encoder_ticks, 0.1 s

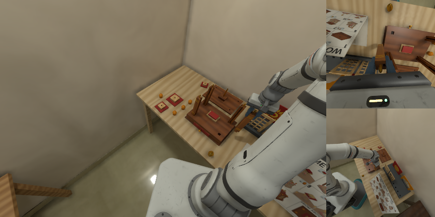R joints 23 18 119 -1 43 -3, 463 -175 266, 0 -1 -100, 33 95 -1, 26. Torso joints 537. Base. Camera -5 169 819, 57 15 -81, 26 -97 0
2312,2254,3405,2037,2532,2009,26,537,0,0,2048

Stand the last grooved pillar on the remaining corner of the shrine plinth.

2246,2206,3477,2049,2508,2163,1,537,0,0,2048
